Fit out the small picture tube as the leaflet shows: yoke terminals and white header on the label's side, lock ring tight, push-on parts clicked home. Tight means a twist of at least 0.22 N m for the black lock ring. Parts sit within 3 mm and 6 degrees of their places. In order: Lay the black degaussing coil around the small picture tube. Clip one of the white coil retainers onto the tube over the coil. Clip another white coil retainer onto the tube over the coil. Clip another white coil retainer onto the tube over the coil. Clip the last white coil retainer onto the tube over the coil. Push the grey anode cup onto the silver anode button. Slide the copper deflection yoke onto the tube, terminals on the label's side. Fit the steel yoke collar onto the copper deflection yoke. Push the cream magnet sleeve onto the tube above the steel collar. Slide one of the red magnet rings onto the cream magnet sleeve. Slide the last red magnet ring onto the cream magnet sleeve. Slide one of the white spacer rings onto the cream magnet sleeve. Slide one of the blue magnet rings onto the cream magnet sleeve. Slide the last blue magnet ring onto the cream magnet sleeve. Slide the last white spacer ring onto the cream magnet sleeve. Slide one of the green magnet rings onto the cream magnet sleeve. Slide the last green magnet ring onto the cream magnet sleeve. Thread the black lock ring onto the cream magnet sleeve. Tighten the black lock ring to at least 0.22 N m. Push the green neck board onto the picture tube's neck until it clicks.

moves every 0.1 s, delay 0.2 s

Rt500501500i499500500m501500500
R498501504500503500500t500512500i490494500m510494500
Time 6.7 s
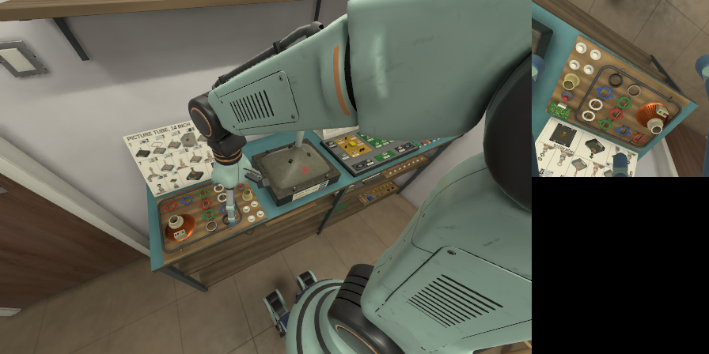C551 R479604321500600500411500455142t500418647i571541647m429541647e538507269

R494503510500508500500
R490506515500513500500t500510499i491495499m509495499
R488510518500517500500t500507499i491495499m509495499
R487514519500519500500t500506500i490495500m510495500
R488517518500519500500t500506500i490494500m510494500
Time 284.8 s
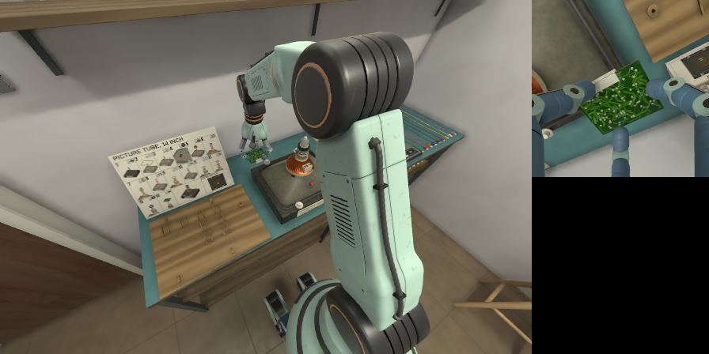C551 R491617380500600500415500553056t500465646i532517646m469519646e521525306

R545474508
R546475508
R547476509
R547478509
R545481508
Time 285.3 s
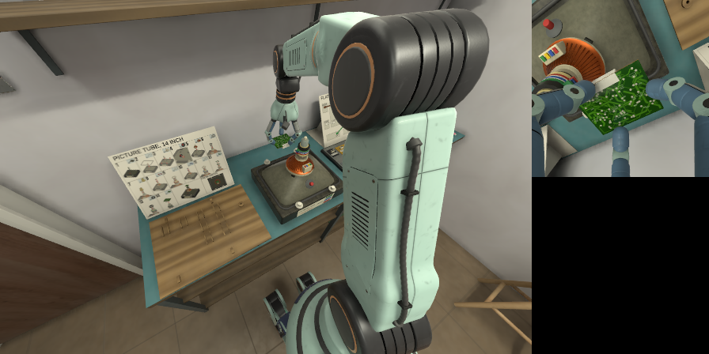C551 R516603385500600500416500554056t500465646i532517646m469519646e531520302

R538487507
R527496505
R514504503
R505510501
hold
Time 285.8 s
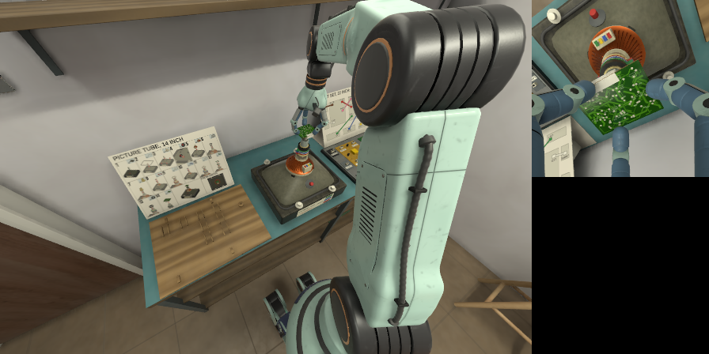C551 R536596388500600500416500554056t500465646i532517646m469519646e537519302

R500503500
hold
hold
R499503500499500501500
R499507500
R500508501500500501500
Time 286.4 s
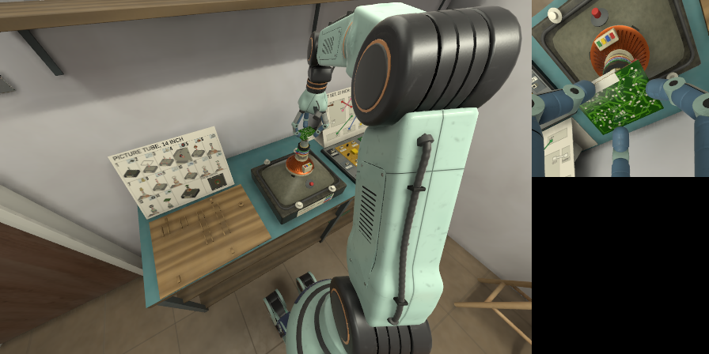C551 R537599388500600500416500554056t500465646i532517646m469519646e538520303

R500508500
hold
R500502500
hold
hold
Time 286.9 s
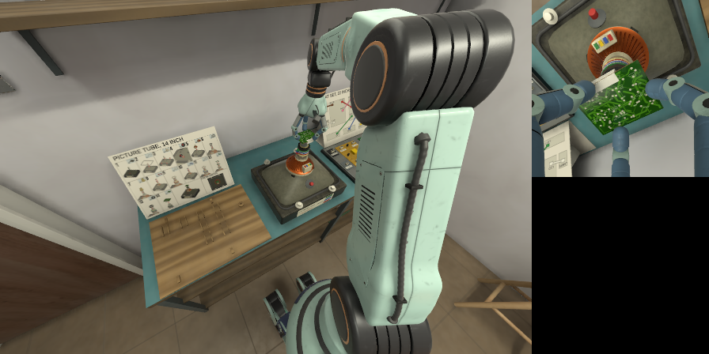C551 R536602388499600499416500554055t500465646i531517646m469519646e538520304

R500503500
R500506500
R500508500
R500510500
hold
R500508500
R500503500
R500498500
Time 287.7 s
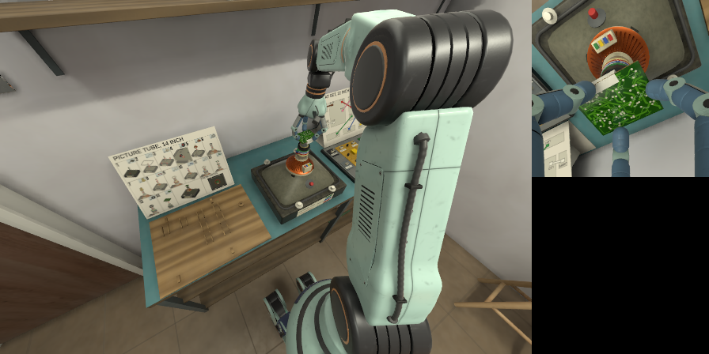C551 R536602388499600500415499553055t500465645i531517646m468519646e538520305

R500496500
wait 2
R500497500t500508498i489494496m512493496
Rt500499500i497499499m503497499
Rt500490501i507505500m494503500
Rt500487501i511507500m490505500
Rt500488500m489506500
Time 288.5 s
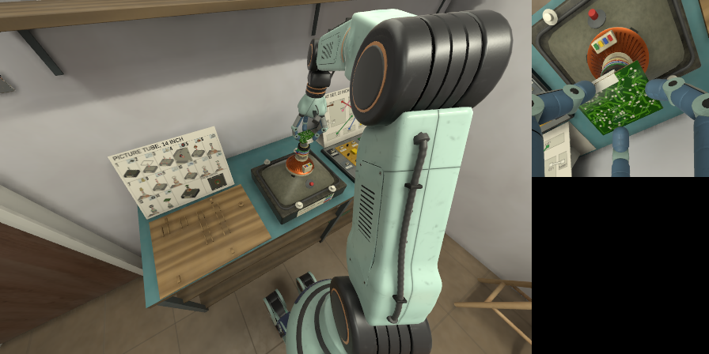C551 R536602388499600499416500554056t500465646i531517646m468519646e538520304

Rt500494500m494504500
Rt500498500m498501500
hold
R500493500
R500481500500499500500
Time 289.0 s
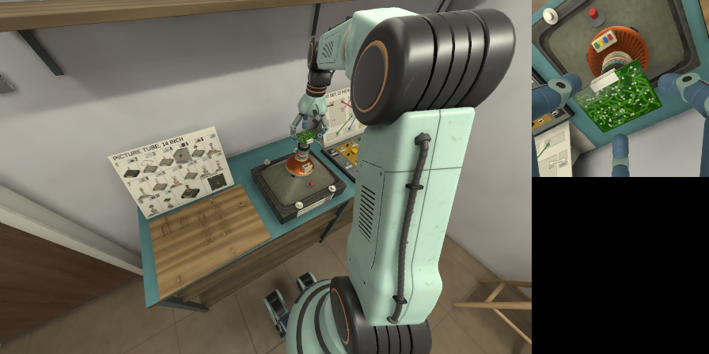C551 R536601388499600499416499554080t500452646i542524646m459524646e538520304

R503472494500496500500
R508467485500492500500
R515470474500490500500
R520477465500488499500
R521486463500488499500
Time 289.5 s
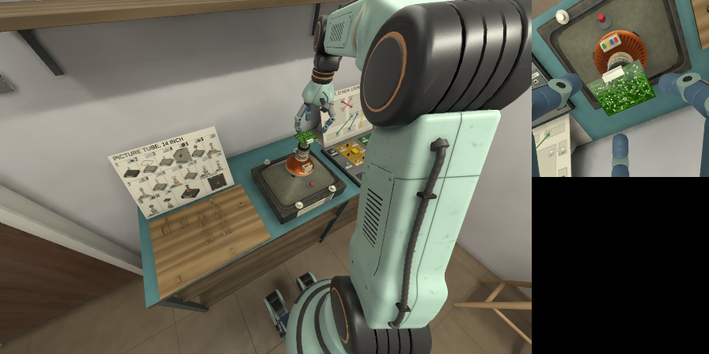C551 R539589384499600500411499547080t500452646i542524646m459524646e539517299

R518493467500490499500
R513499477500493499500
R506506489
R502508496499499500500
hold
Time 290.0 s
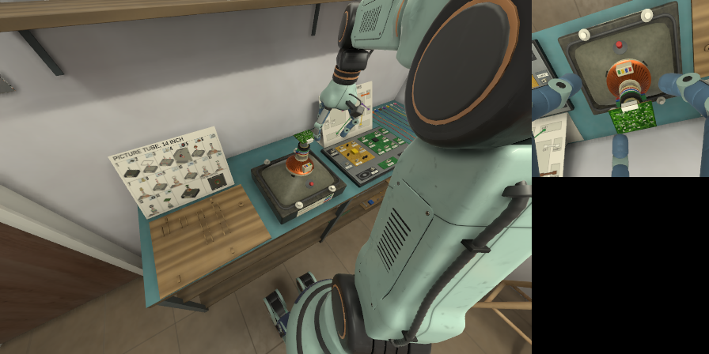C551 R548584368500600501405500531080t500452646i542524646m459524646e539510283

hold
hold
hold
hold
hold
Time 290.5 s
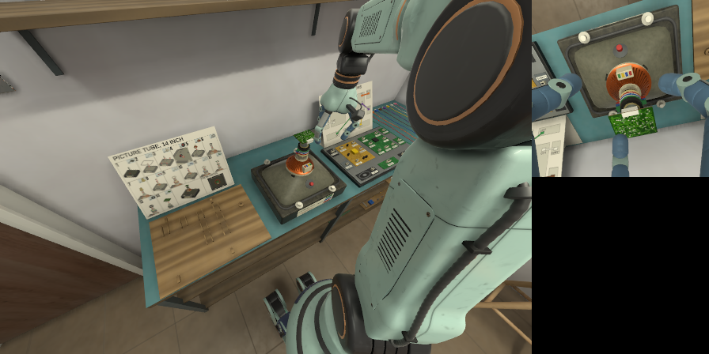C551 R548586367500600500405500530080t500452646i542524646m459524646e539510282

hold
hold
hold
hold
hold
